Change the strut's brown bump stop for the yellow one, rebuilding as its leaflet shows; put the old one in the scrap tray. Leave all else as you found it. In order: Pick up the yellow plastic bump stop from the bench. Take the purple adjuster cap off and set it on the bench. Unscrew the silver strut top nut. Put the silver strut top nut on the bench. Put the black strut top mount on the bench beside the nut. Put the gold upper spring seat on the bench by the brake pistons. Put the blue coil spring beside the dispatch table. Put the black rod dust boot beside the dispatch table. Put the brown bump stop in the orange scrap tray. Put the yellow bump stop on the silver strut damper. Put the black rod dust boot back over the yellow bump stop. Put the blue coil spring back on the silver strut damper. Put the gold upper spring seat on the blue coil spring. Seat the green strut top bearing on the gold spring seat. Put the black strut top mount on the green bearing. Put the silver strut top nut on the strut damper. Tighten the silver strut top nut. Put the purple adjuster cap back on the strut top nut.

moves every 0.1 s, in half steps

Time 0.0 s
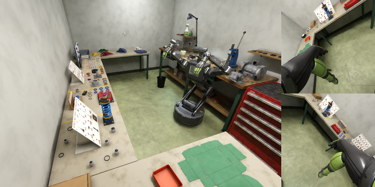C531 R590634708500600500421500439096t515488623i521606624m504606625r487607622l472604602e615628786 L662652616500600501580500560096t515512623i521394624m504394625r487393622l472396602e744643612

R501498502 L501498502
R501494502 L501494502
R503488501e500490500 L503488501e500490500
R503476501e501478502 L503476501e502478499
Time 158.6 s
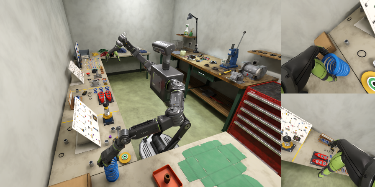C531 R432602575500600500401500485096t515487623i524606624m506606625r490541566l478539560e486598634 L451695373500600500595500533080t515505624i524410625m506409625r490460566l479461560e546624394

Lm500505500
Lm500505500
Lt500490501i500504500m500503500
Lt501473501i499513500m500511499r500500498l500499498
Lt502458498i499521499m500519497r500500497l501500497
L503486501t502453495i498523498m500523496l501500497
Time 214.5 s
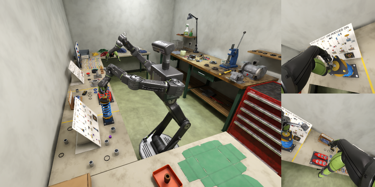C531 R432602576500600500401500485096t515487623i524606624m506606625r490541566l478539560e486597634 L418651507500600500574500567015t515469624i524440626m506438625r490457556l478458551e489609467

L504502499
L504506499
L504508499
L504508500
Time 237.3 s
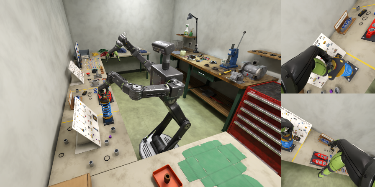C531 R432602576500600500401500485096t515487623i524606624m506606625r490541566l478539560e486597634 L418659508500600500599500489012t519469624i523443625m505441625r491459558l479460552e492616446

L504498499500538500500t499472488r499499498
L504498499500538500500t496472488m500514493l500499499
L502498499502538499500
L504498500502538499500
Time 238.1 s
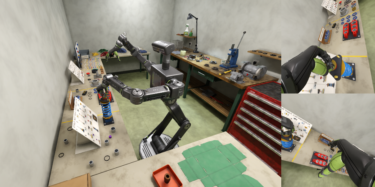C531 R432602576500600500401500485096t515487623i524606624m506606625r490541566l478539560e486597634 L418659508500600500578500437010t523468623i522443625m505442625r490457556l478459551e493622442

L504498499500534500500t488473488
L502498499500524500500
L502498499500516500500t486473488
L504498499502514499500
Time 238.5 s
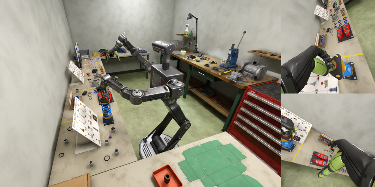C531 R432602576500600500401500485096t515487623i524606624m506606625r490541566l478539560e486597634 L418659508499600500566500425010t523467623i522443625m505442625r490457556l478459551e493624444

L504498499500514500500t484473487
L502498499500498500500
L502498499500492500500
hold
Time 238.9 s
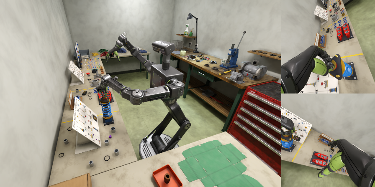C531 R432602576500600500401500485096t515487623i524606624m506606625r490541566l478539560e486597634 L418659508499600500567501426010t523467623i522443625m505442625r490457556l478459551e493624444

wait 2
Lt491480492i499509496m501509495
Lt496494499i500503499m500503499
Lt500501500i500499500m500499500
Lt499503500i500497500m499496500
Lt498505500i500493500m500492500
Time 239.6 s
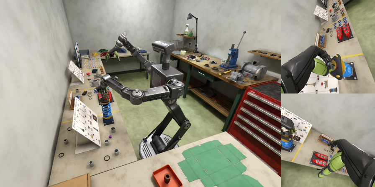C531 R432603576500600500401500485096t515487623i524606624m506606625r490541566l478539560e486597634 L418659508499600500567500425014t525470623i522441625m505441625r490457556l478459551e492624444

Lt494518500i500481500m500479500r500501502l501502503
Lt491520500i501483501m501483501r500502506l500502505
Lt492513500r500502504l500501504
Lt496502500i501496500m501498500r500501506l500500502
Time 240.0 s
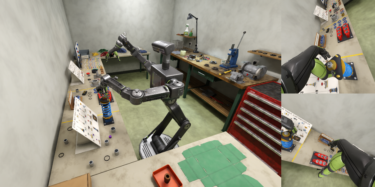C531 R432602576500600500401500485096t515487623i524606624m506606625r490541566l478539560e486597634 L418659508499600500567500425051t516488624i523423625m505422625r490459560l478461555e492624444

Lt499497501m501500500r500501505l501500502
hold
Ll500500502
Lt500499500r500500501l500500502
hold
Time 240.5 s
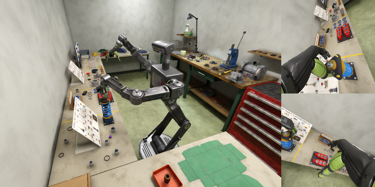C531 R432602576500600500401500485096t515487623i524606624m506606625r490541566l478539560e486597634 L418659508499600500566500425048t515485625i524422625m506422625r490460565l478461558e493624444

L504492499
L504472499l501500501
L506452493500498500500
L509442475500492500500l500500501
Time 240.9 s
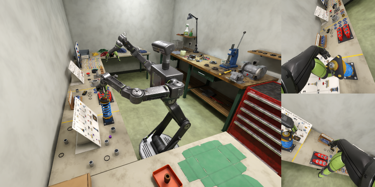C531 R432602576500600500401500485096t515487623i524606624m506606625r490541566l478539560e486597634 L418654507499600500567500426048t515485624i524422625m506422625r490460566l479461559e493621444

L515446451500484500500
L521468427500476500500
L523496416500470500500e535494430
L521520417500466500500
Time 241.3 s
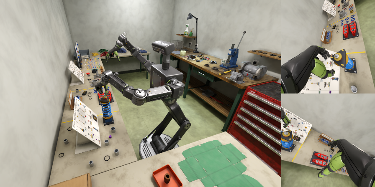C531 R432602576500600500401500485096t515487623i524606624m506606625r490541566l478539560e486597634 L422648493499600500579500438048t515485624i524422625m506422625r490460566l478461560e498618432

L519536428500466500500
L518558441500468500500
L515574451500468500500
L513584456500466500500
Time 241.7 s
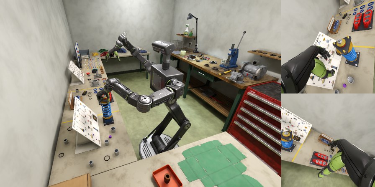C531 R432602576500600500401500485096t515487623i524606624m506606625r490541566l478539560e486598635 L425660480499600500592501460048t515485624i524422625m506422625r490460566l478461560e505623421

L513586456500466500500
L512586454500466500500e522536479
L512586454500466500500e518534484
L513586456500468500500
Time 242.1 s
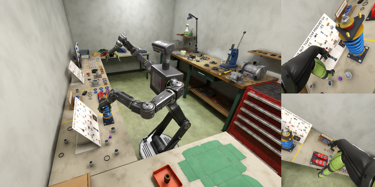C531 R432603575500600500401500485096t515487623i524606624m506606625r490541566l478539560e486598634 L427680470500600500599500486048t515485624i524422625m506422625r490460566l478461560e510632416

L514586458500468500500
L514586458500466500500
L513586456500466500500
L511584457500468500500
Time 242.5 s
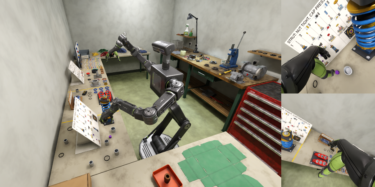C531 R432602576500600500401500485096t515487623i524606624m506606625r490541566l478539560e486598634 L430699461500600500599500511048t515485624i524422625m506422625r490460566l478461560e514642414

L512584459500468500500e511542506
L510580466498474501500e508536510
L508572476498482501500e506532510
L506558487501490502500
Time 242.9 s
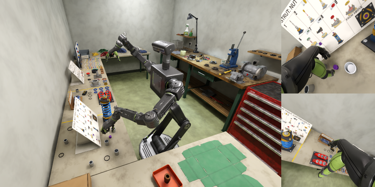C531 R432602576500600500401500485096t515487623i524606624m506606625r490541566l478539560e486598635 L432717453500600500595500530048t515485624i524422625m506422625r490460566l478461560e516651416

L504544494
L503520497500498500500
L504504499
hold
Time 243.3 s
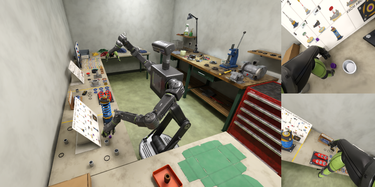C531 R432602576500600500401500485096t515487623i524606624m506606625r490541566l478539560e486598634 L432723453500600500595500532048t515485624i524422625m506422625r490460566l478461560e517654418

L502498499
L502502499t500495500i500505500m500505500
L502516499
L504528499t500495500m500505500
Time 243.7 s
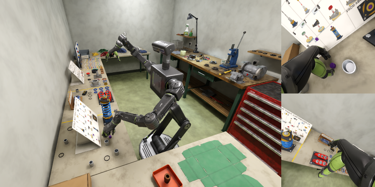C531 R432602576500600500401500485096t515487623i524606624m506606625r490541566l478539560e486598634 L432725453500600500595500532041t515482624i524426625m506425625r490460566l478461560e517655418

L504528499t500496500i500504500m500505500
L504520499t500496500i500504500m500505500
L504510499t500496500i500504500m500505500
Lt500496500i500504500m500505500
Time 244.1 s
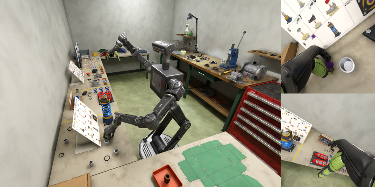C531 R432602576500600500401500485096t515487623i524606624m506606625r490541566l478539560e486598634 L432730453500600500595500532032t515478625i524430625m506431625r490460566l478461560e517657419

Lt500495500i500504500m500505500
Lt500494500i500504501m500505500
Lt500494500i500504501m500505500
Lt500493500i500505500m500505500
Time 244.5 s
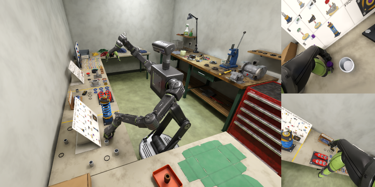C531 R432602576500600500401500485096t515487623i524606624m506606625r490541566l478539560e486598634 L432730453500600500595500532023t515474625i524435626m506437625r490460566l478461560e517657419

Lt500493500i500507500m500505500
Lt500493500i500507500m500506500
L503498497t500498499i500506499m500500499
L503480497t500493498i500503499m500503498
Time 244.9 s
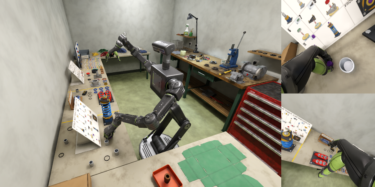C531 R432602576500600500401500485096t515487623i524606624m506606625r490541566l478539560e486598634 L432730453500600500595500532016t515472626i524441626m506441626r490460566l478461560e517657419

L502458499t501487496i499504498m500505497r500500498l501500498
L500432506t502482495i499505498m500507497r500500497e491468488
L500416515t502486497m500506498l501500497e486460491
L496408527t501487497i498507498m500507498r500500497e481458497
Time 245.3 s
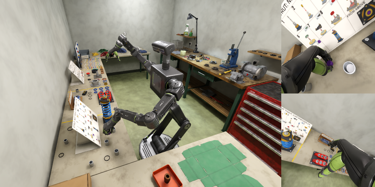C531 R432602575500600500401500485096t515487623i524606624m506606625r490541566l478539560e486598634 L432717454500600500595500532014t515470625i525440626m506440625r490460563l479461558e516651417

L495408536r500500497l501500498e474460506
L492406540t501486496m499507497r500500497l500500498e472460511
L491404542r500500497l500500498e470458516
L492402544i499508497l500500498
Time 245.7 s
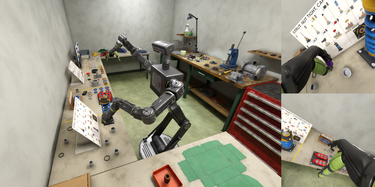C531 R432602576500600500401500485096t515487623i524606624m506606625r490541566l478539560e486598634 L430696463500600500595500532014t515470625i524440626m506441626r490460560l479461555e510642418

L491404542t501485496m500507497r500499497l500499498
L491404542l500499498
L491404542l500499498
L493404542r499499499e470448533
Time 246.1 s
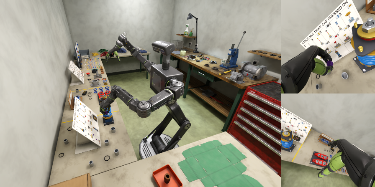C531 R432602576500600500401500485096t515487623i524606624m506606625r490541566l478539560e486598634 L427675473500600500595500532014t515470625i524441626m506441626r490459557l479459552e504633424

L493404542t502484495l500499499e470442538
L490406547m500508497r500499499l500499499
L490414551i498508497r500499499
L485428566t501484495r500499499
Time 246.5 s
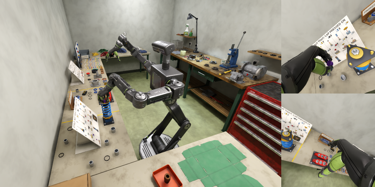C531 R432602576500600500401500485096t515487623i524606624m506606625r490541566l478539560e486598634 L424655483500600500595500532014t515470625i524441626m506441626r490458556l478458551e497621433

L482450580
L481474587
L482490585e480472579
L487506561e490470556
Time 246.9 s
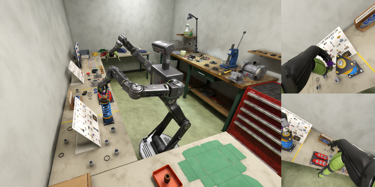C531 R432603576500600500401500485096t515487623i524606624m506606625r490541566l478539560e486597634 L419649502501600500595499532014t515470625i524441625m506441626r490458556l478458551e491615451

L494512533e494480535
L501508513
hold
hold
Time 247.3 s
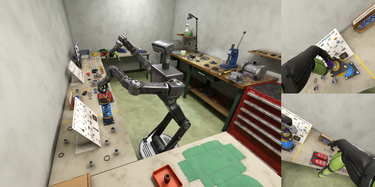C531 R432602575500600500401500485096t515487623i524606624m506606625r490541566l478539560e486597634 L418650507500600500595500532014t515470625i524441625m506441626r490458556l478458551e490612455

hold
L502498499
hold
L504500499
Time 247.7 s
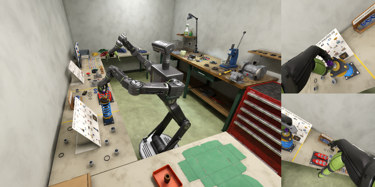C531 R432603576500600500401500485096t515487623i524606624m506606625r490541566l478539560e486597634 L418651507500600500595500532014t515470625i524441625m506441626r490458556l478458551e490612455

L504506500
L504508500e500498504
L505508502e498494507
L504506500e501498502
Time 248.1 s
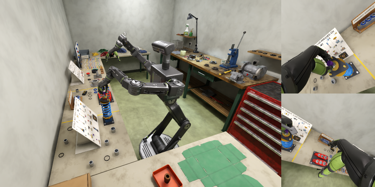C531 R432603575500600500401500485096t515487623i524606624m506606625r490541566l478539560e486597634 L418653507500600500595500532014t515470625i524441625m506441626r490458556l478458551e490612455

L504508500e498500505
L504508499e499502503
L504510499e499504503
L504514499e498502505
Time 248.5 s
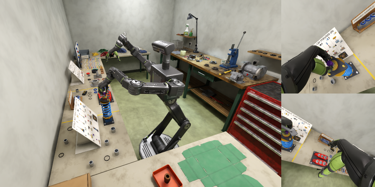C531 R432602576500600500401500485096t515487623i524606624m506606625r490541566l478539560e486597634 L418654508500600500595500532014t515470625i524441625m506441625r490458556l478458551e490612455

L503496497e501500502
hold
hold
L504498499
